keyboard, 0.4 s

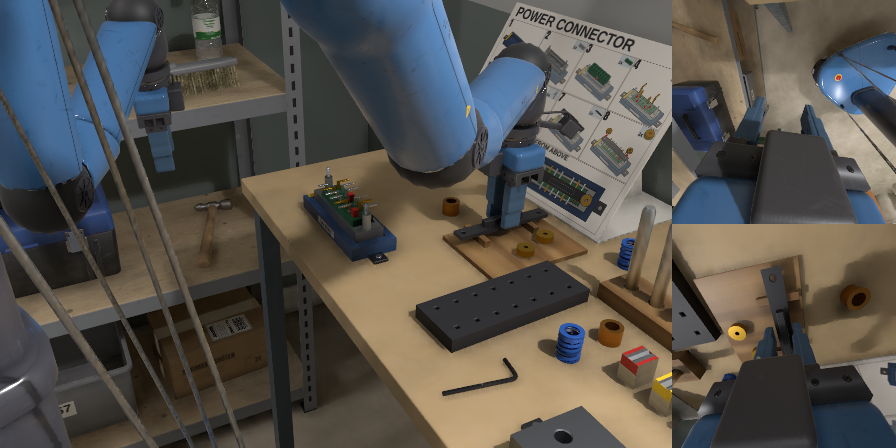R 244 504 895, 0 100 1, -42 -1 91, 26. L -286 439 996, 2 99 11, 21 10 -97, 54. Base. Camera 545, -1 50 87, 100 2 0

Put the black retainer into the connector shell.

R> x26
